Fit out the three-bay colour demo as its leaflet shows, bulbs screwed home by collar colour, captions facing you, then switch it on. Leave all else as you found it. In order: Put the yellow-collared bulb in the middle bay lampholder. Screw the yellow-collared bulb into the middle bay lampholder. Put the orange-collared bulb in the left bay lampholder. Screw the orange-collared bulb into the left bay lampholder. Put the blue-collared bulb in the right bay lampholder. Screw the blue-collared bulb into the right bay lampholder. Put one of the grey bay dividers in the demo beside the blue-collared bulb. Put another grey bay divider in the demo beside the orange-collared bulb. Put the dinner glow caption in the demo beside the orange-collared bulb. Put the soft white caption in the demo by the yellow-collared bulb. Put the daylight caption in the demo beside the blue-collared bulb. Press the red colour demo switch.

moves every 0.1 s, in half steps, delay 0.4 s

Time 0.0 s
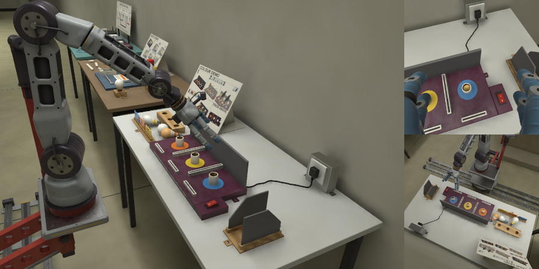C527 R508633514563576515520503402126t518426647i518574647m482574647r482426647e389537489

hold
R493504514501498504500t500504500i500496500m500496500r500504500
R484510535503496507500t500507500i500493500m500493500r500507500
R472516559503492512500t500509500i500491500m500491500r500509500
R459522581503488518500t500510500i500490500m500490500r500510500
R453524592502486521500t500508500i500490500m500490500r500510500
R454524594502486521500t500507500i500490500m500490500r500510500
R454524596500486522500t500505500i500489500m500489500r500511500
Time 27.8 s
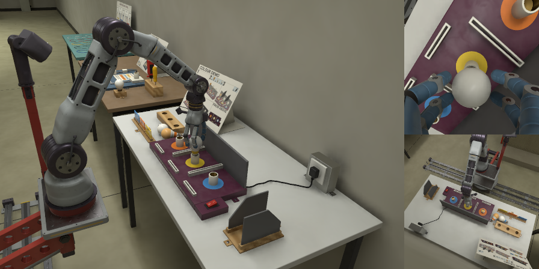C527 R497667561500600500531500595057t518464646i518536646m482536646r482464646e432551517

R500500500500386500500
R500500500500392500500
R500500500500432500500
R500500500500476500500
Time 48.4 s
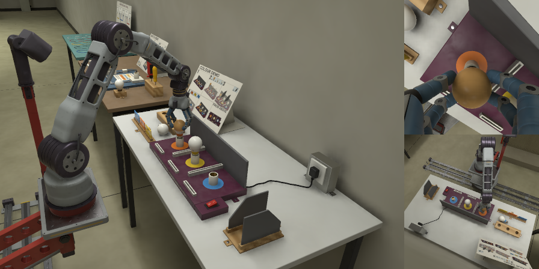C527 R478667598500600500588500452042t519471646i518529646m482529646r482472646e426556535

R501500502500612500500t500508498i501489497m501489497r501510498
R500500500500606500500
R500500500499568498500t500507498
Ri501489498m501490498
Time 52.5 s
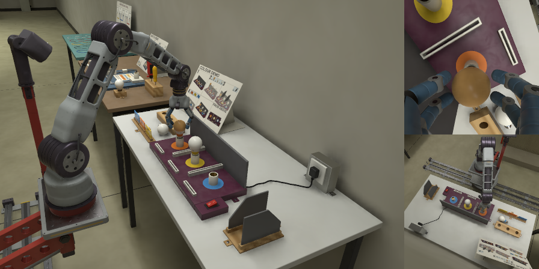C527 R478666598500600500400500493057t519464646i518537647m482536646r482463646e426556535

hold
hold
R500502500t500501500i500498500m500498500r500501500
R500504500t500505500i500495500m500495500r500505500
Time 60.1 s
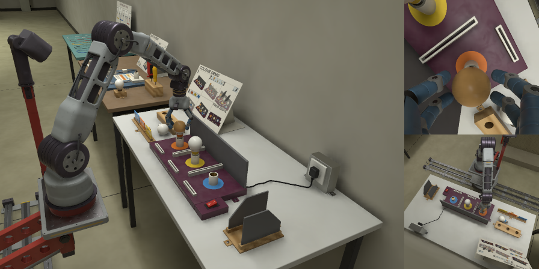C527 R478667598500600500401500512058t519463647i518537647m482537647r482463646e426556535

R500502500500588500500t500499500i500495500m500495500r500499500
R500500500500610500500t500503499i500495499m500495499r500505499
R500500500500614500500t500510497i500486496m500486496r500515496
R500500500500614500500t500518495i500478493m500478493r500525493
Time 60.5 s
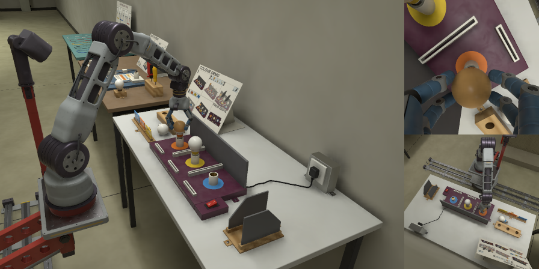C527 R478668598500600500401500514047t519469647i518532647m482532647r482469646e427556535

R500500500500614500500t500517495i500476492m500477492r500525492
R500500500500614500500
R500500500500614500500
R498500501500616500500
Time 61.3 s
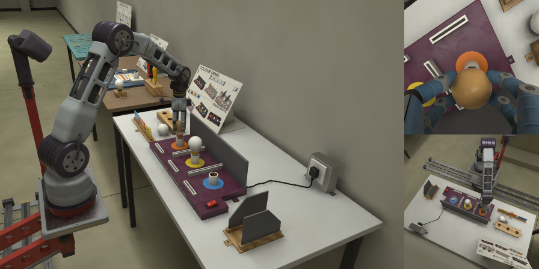C527 R478668598500600500515500599039t519473646i518528646m482528646r482472646e427557536

R500500500500614500500
R498500501500614500500
R498500501500614500500
R500500500500614500500
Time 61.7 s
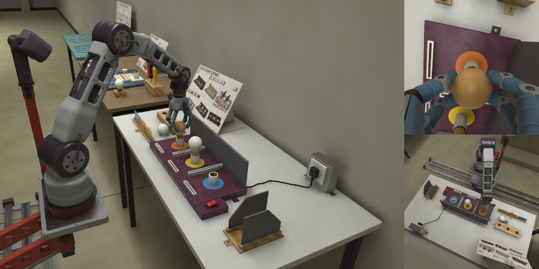C527 R478668598500600500585500553039t519473646i518528646m482528646r482472646e427556536

R500500500500614500500
R500500500500614500500
R500500500500614500500
R500498500499614498500
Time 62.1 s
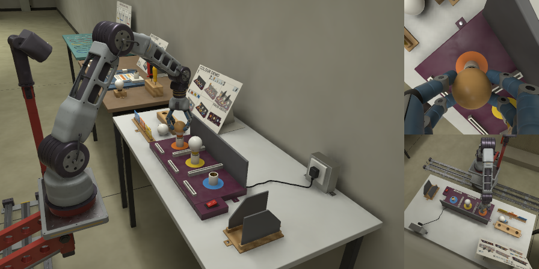C527 R478669598500600500596500472039t519473646i518528646m482528646r482472646e427557536

R498498501499614498500
R498500501500614500500
R500500500500608500500
R500498500500568500500
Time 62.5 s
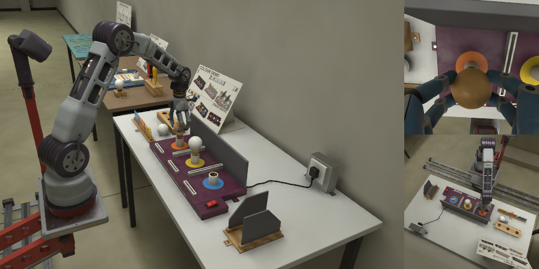C527 R478669598499600500542500409039t519473646i518528646m482528646r482472646e427557536

R500498500500526500500
hold
hold
Rt500512497i500483495m500482495r500517495
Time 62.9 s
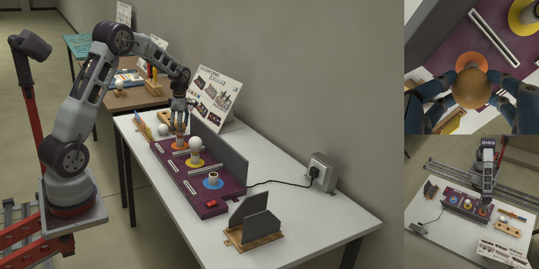C527 R478669598500600500462500407039t519473646i518528646m482528646r482473646e427557536

R500496500t500504499i500494499m500494499r500506499
Rt500499500i500501500m500501500r500499500
R500494500
hold
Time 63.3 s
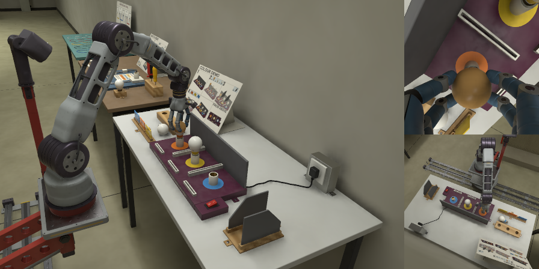C527 R478669598500600500455500411040t519472646i518528646m482528646r482473646e427557536

R500494500t500499500i500500499m500500499r500500499
R500482500t500497500i500502500m500502500r500498500
R498468501499498498500t500493500i500507500m500507500r500493500
R495450504499486492500t500491500i500510500m500509500r500489500
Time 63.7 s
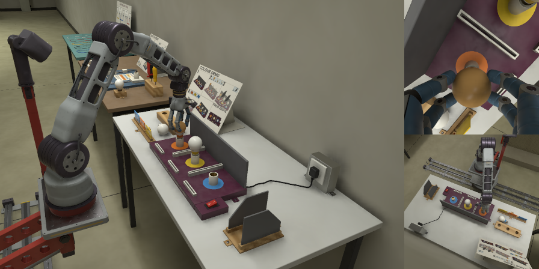C527 R478668598500600500453500412044t519470646i518530646m482530646r482471646e427556536

R491442510498472484500i500508500m500507500r500492500
R487454516496454474500i500504500
R484476519493440466500
R480490521490432465500
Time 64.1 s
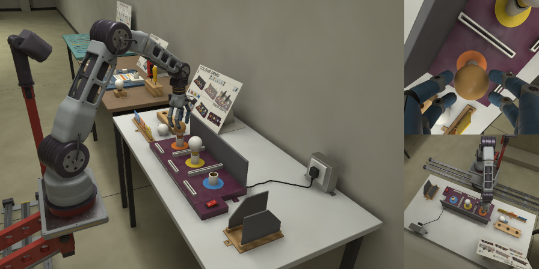C527 R478663599501600500454500411053t519465646i518534646m482534646r482467646e425555534

R480498521491430467500
R482502520491430467500
R482506520490430470500
R483510522488430470500
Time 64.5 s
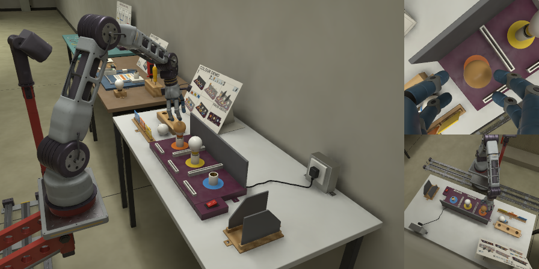C527 R475655602522598500490503401064t519460646i518540646m482539646r482461646e417551531

R484512519487430473500
R482514520485430474500
R485516521486430475500
R485518521487430477500
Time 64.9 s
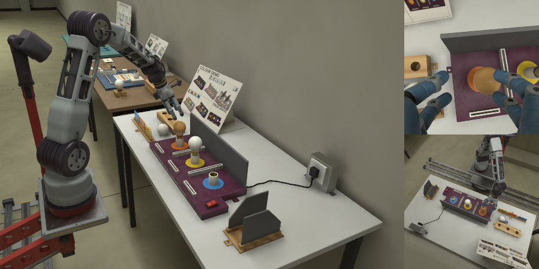C527 R472655607541591510541492409064t519460646i518540646m482539646r482461646e410548529

R484520519487428477500
R483522522485428478500
R485522521486428480500
R486522523486428482500
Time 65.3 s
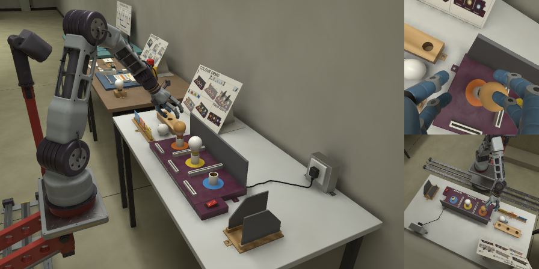C527 R469658612549584525577472443064t519460646i518540646m482539646r482461646e407547529

R486524523486428482500
R486524525486428482500
R487526522488426481500
R486526525489426483500
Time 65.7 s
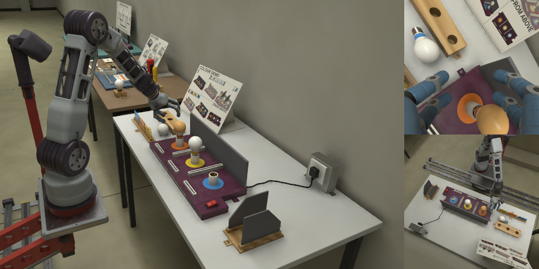C527 R465663617543580542589455494064t519460646i518540646m482539646r482461646e408547529

R486524525489426483500
R486524525487426484500
R486524525489426483500
R486526525489426483500
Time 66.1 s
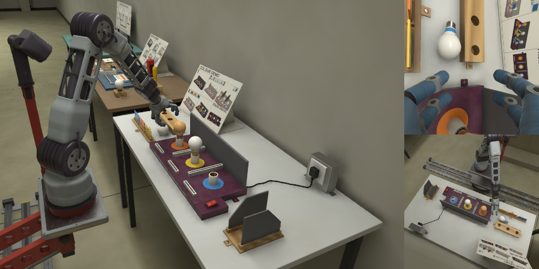C527 R461668622528579554571445544064t519460646i518540646m482539646r482461646e412549531

R486524525489430483500
R491518521492440486500
R493512516496454491500
R497508508498476494500
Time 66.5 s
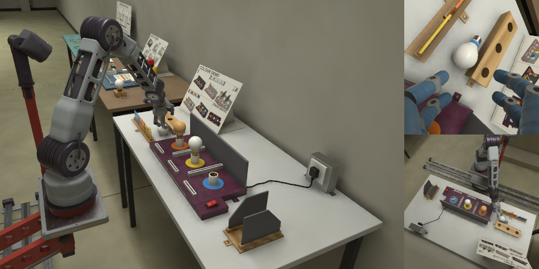C527 R457674628507582557529444578064t519460646i518540646m482539646r482461646e418553536

hold
hold
hold
R497514508499502503500
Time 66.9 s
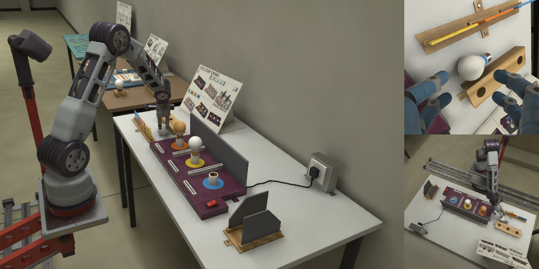C527 R455678632493585552490447584064t519460646i518540646m482539646r482461646e422558541

R493528516499504503500
R489542522501506502500
R490546523501506502500
R493546525501504502500
R496536523
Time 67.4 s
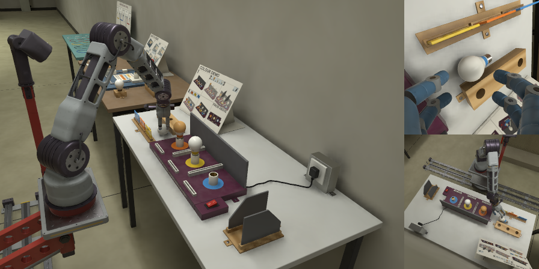C527 R455679632493585552490448585064t519460646i518540646m482539646r482461646e423559543

R499528518
R498522512
R499510507
hold
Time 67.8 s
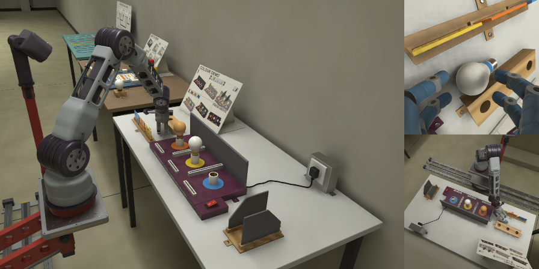C527 R453688637493585552494447585064t519460646i518540646m482539646r482461646e425565549

hold
hold
R500500500t500503500i500497500m500497500r500503500
Rt500507500i500493500m500493500r500507500
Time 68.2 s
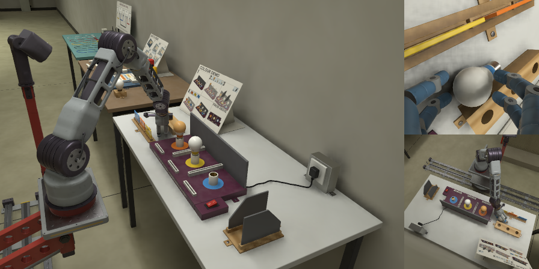C527 R452693640493585552494447585064t519460646i518540646m482539646r482461646e426568553

Rt500510500i500490500m500490500r500510500
Rt500511500i500489500m500489500r500511500
Rt500504499i500494499m500494499r500506499
Rt500507498i500487497m500487497r500513497
Rt500513496i500478493m500478493r500523493
Rt499514496i500477493m500476493r500525492
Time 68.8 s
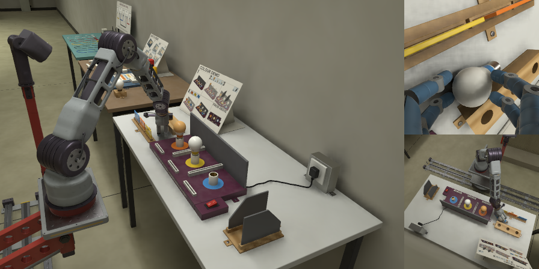C527 R452693640493585553494447585051t519467646i518534646m482533646r482467646e426568553

R500486500i500478493
R500464500
R501438491501500497500t500513496
R500418474503498492500
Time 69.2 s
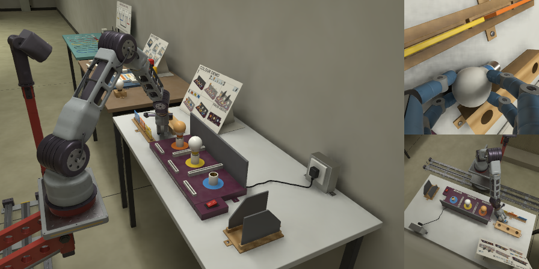C527 R452693640493585553494447585041t519472646i518529646m482529646r482469646e426568553

R502412452505494485500
R503422432506492478500
R503430421507492474500
R504432419506494472500
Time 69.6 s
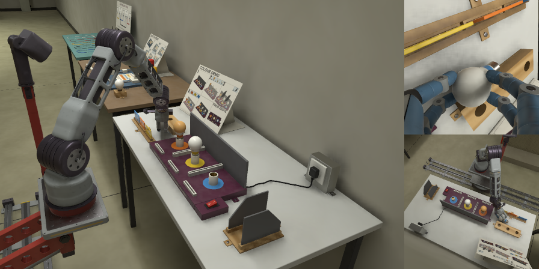C527 R452686639494585553494447584040t519473646i518528646m482529646r482470646e424564549

R508434417503494469500
R511438414501494465500
R516444412499494464500
R522452409496496463500
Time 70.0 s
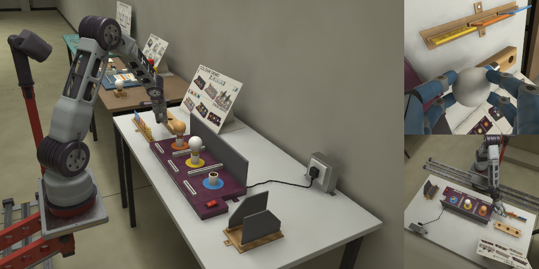C527 R453668626504582557482444581039t519473645i518528646m482529646r482470646e415551532

R528458409493498462500
R533462409490498463500
R529472426490498470500
R520486453492500480500
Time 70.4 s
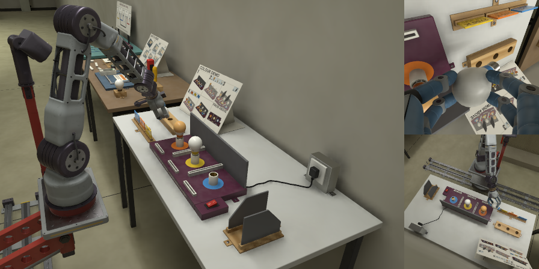C527 R456654608521578559465450579039t519473645i518528646m482529646r482470646e404541513

R511498474494502490500
R510498481493502494500
R508496482493502494500e494500491
R508494482495502493500
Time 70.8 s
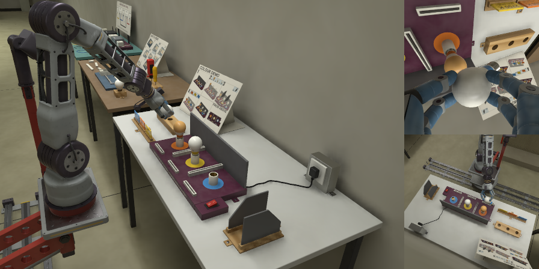C527 R463645590539573556452465580039t519473645i518528646m482529646r482470646e395538497

R509494479494500491500
R506484476494500491500
R512494480495500493500
R510492481495500493500
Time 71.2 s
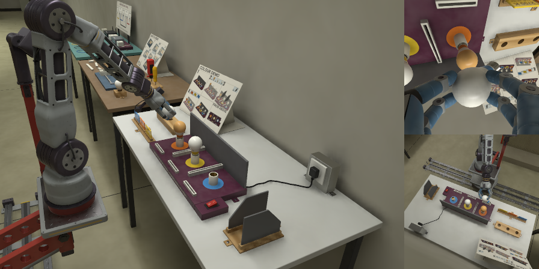C527 R465644585544573552450471582039t519473645i518528646m482529646r482470646e394537496

R519490462488502486500
R533484433478502477500
R545480413471504475500
R551484411466506479500
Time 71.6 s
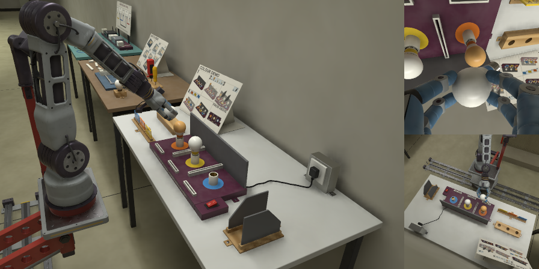C527 R467643581548572550449477583039t519473645i518528646m482529646r482470646e391537492

R553488412463506483500
R556492413461508488500
R561496415459508495500
R564504418458508502500
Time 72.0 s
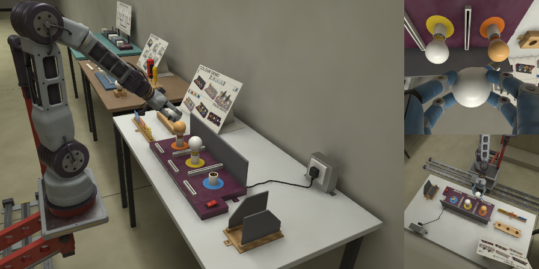C527 R474640568559571539448496585039t519473645i518528646m482529646r482470646e387537488

R568514423458508508500
R572522428458508513500
R577532435460506518500
R580540440466506522500
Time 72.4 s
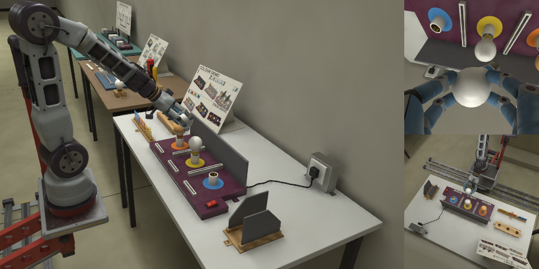C527 R487638548567573516452525584039t519473645i518528646m482529646r482470646e387537487

R577548444470504523500
R574552447473502524500
R554556461481502518500
R526558483
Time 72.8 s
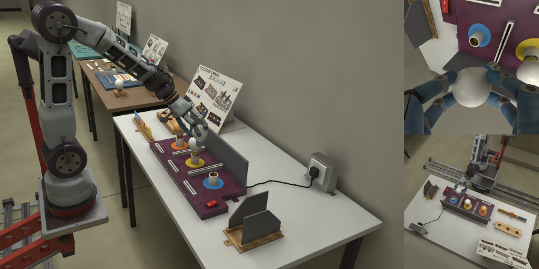C527 R502643532560580490453545576039t519473645i518528646m482529646r482470646e399538496

R505538496498500501500
R500516500
hold
hold
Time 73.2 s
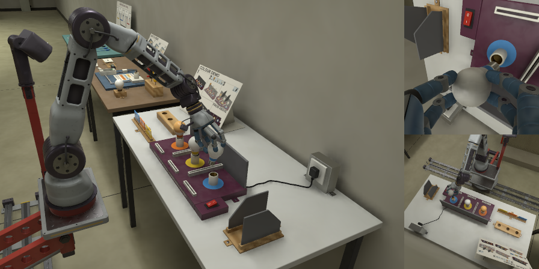C527 R516654521545585474446550568039t519473645i518528646m482529646r482470646e420543504

R502510506501498502500
R506522510499496503500
R506524509
R501518504
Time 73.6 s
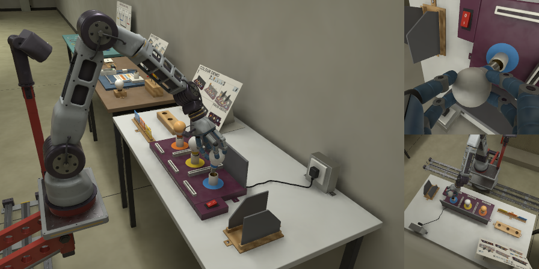C527 R517659520545585473446550568039t519473645i518528646m482529646r482470646e423545505

R502510499
R504508499
R506506498
R505504496
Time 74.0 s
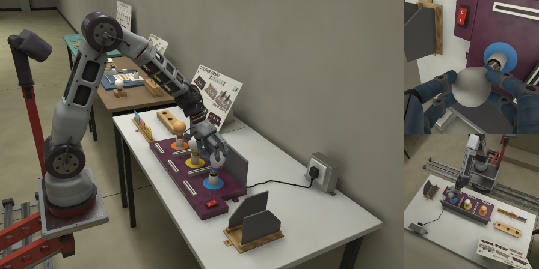C527 R518663522544586474444550566039t519473645i518528646m482529646r482470646e426546507

R501502497497500493500
R496502501492500486500
R490504508488500481500
R487506510487500479500
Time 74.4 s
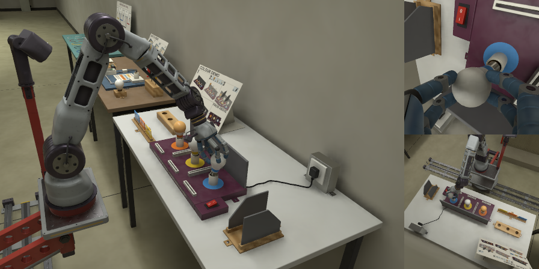C527 R518665521544586474444550566039t519473645i518528646m482529646r482470646e427547507

R485506510489500478500
R487506510491500482500
R490508508494500490500
R495506504498500494500
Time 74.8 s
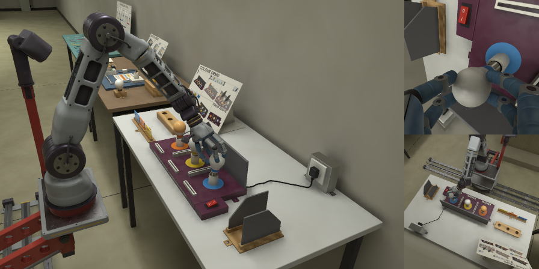C527 R517665522552580469449558563039t519473645i518528645m482529646r482470646e427547509

hold
hold
Rt499510498i500484496m500483496r500518496
R501500504t500503499i500494499m500494499r500506499
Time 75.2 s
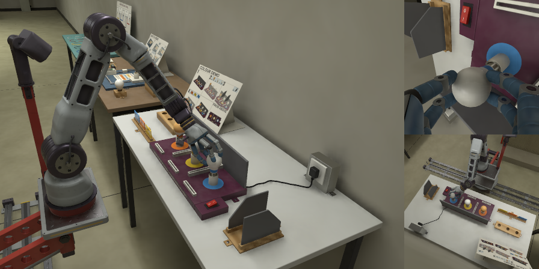C527 R514666523560572465455566560039t519473645i518528645m482529646r482470645e426548513

Rt500500499i500501500m500501500r500501500
R501498502t500500499r500500499
Rt499500500i500501500m500501500r500500499
R503498501499498503500t500499500i500501500m500501500r500499500
R503500501495496509500t500497500i500503500m500503500r500497500
R503504501489492515500t500492500i500508500m500507500r500494501
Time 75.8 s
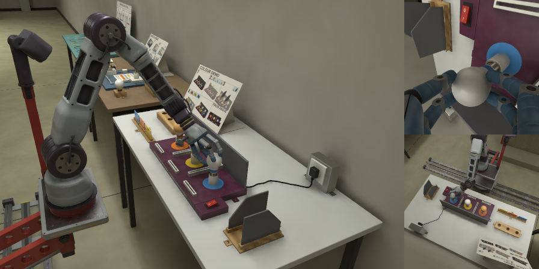C527 R514666524560572465456567560041t520471646i518528646m482529646r482468646e426548513

R503504501484488526500t499490501i500510500m500507500r500494501
R504500500482484535500t499493501i500506501
R504498499483482539500t499498501
R504498499488480539500m500502500
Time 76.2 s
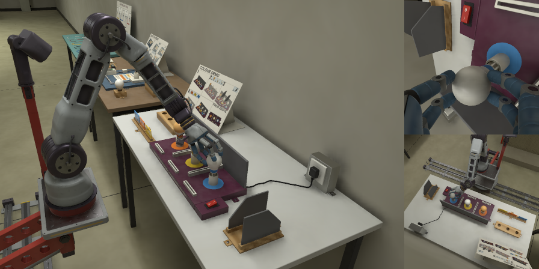C527 R514666524559573464453567558046t520469645i518531646m482531646r482467645e426548513

R504496499495476541500
R506496498501474540500
R506496498505474539500
R506498498509472539500
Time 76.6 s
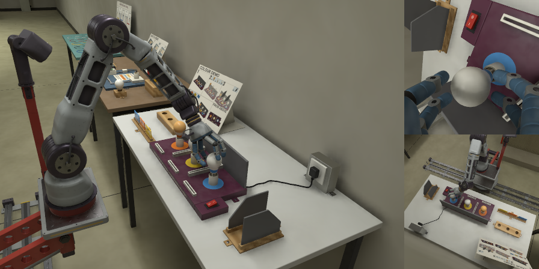C527 R515666524545580461433560544063t519460646i518539646m482538646r482462646e429549513

R506498498515468537500
R505498496520466533500
R503498497524466529500
R502498495527466526500
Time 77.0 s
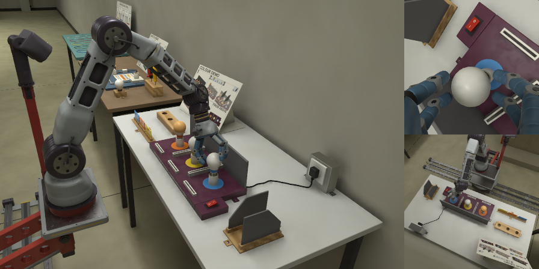C527 R515666523527590467412537529062t518461647i518539647m482539646r482461646e432550511

R503498497525470520500
R504498499522476513500
R502500499513486506500
hold
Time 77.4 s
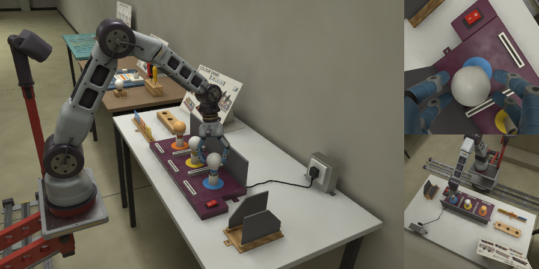C527 R515666523509598484401511510062t518461647i518539647m482539646r482461646e436551506

hold
hold
R499502498t500502500i500498500m500498500r500502500
R501504497499500503500t500505500i500495500m500495500r500505500
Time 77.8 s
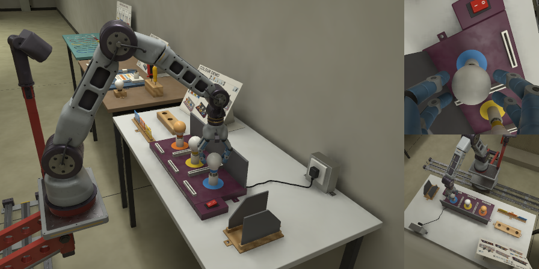C527 R516665523500600500400500493062t518461647i518539647m482539646r482461646e439551502

R501504497t500505500i500495500
R501504497500508500500t500505500i500495500m500495500r500505500
R499500498500548500500t500505500i500495500m500496500r500505500
R499502498500590500500t500505500i500495500m500495500r500505500
R500502500500610500500t500502500i500497500m500498500r500502500
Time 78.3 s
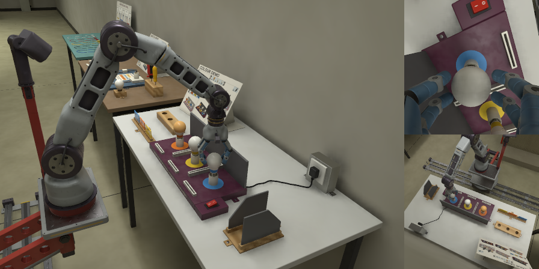C527 R516666523499600500400499493056t518464647i518536647m482536646r482464646e439552502

R500500500500612500500t500507498i500490498m500490498r500510498
R500500500500612500500t500514496i500481495m500482495r500519495
R500500500500614500500t500517495i500478493m500478494r500523493
R500500500500614500500t500514497i500482495m500482496r500519495
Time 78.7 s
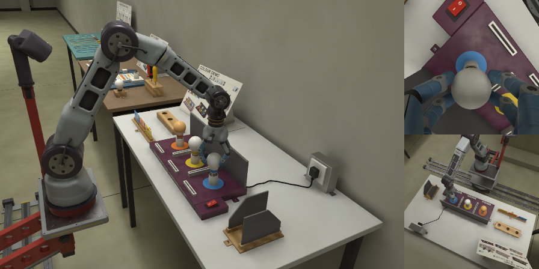C527 R516666522499600500407500537045t518469647i518531647m482531646r482469647e440552502

R500500500500614500500t500510497i500486496m500486497r500515496
R500500500500614500500t500508498i500489497m500489498r500511497
R500500500500612500500t500506498i500492498m500492498r500508498
R500500500500612500500t500505499i500494499m500494499r500506499
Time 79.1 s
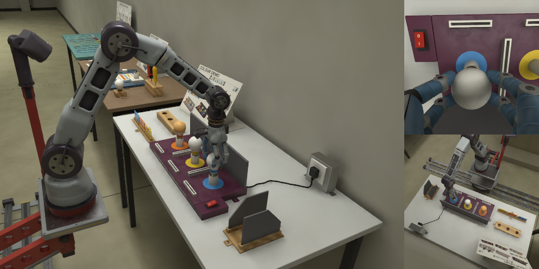C527 R516667523500600500465500594040t519471646i518528646m482528646r482472646e440552502

R500500500500614500500t500505499
R500500500500614500500t500506498i500492498m500492498r500508498
R500500500500614500500i500491498r500509498
R500500500500614500500
